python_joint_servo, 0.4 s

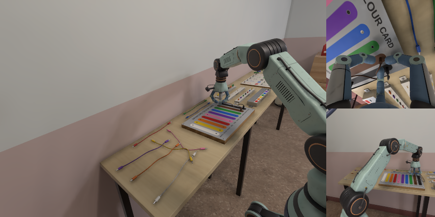R joints 36 36 65 8 69 23, 500 -346 37, -1 0 -100, 49 -87 -1, 24, tips 0 -21 133, 17 10 132, -17 10 132. Torso joints 87. Base. Camera 53 584 495, 66 -62 -42, -72 -69 -9
arm.servo_j([0.621, 0.626, 1.133, 0.141, 1.209, 0.397])
arm.gripper.move(0.024)
arm.move_thumb(0.000, -0.021, 0.133)
arm.move_index(0.017, 0.010, 0.132)
arm.move_middle(-0.017, 0.010, 0.132)
torso.move(0.087)
base.move(0.000, 0.000, 0.000)

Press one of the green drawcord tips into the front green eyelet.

arm.servo_j([0.604, 0.588, 1.092, 0.139, 1.272, 0.365])
arm.gripper.move(0.027)
arm.move_index(0.019, 0.011, 0.132)
arm.move_middle(-0.018, 0.011, 0.133)
